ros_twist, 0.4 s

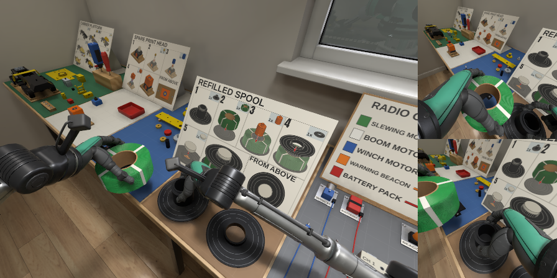R 507 36 60, 9 50 -86, 98 -17 1, 54, tips 15 13 124, 24 81 125, 7 82 125, -10 43 56, -22 41 51. L 532 175 149, 25 -58 -77, -92 -39 0, 96, tips 16 25 117, 21 -117 118, 4 -116 120, -13 -114 118, -28 -109 99. Base. Camera 158 -6 519, 77 -6 -63, -7 -100 1

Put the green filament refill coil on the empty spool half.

right_twist: {linear: {x: -0.001, y: 0.004, z: -0.022}, angular: {x: -0.02, y: 0.02, z: 0.00}}
right_gripper: {position: 0.039}
right_thumb: {thumb_x: 0.000, thumb_y: 0.000, thumb_z: 0.000}
right_index: {index_x: 0.000, index_y: 0.000, index_z: 0.000}
right_middle: {middle_x: 0.000, middle_y: 0.000, middle_z: 0.000}
right_ring: {ring_x: 0.000, ring_y: 0.000, ring_z: 0.000}
right_little: {little_x: 0.000, little_y: 0.000, little_z: 0.000}
left_twist: {linear: {x: 0.000, y: 0.000, z: 0.000}, angular: {x: 0.00, y: 0.00, z: 0.00}}
left_gripper: {position: 0.096}
left_thumb: {thumb_x: 0.000, thumb_y: 0.000, thumb_z: 0.000}
left_index: {index_x: 0.000, index_y: 0.000, index_z: 0.000}
left_middle: {middle_x: 0.000, middle_y: 0.000, middle_z: 0.000}
left_ring: {ring_x: 0.000, ring_y: 0.000, ring_z: 0.000}
left_little: {little_x: 0.000, little_y: 0.000, little_z: 0.000}
cmd_vel: {linear: {x: 0.000, y: 0.000}, angular: {z: 0.000}}
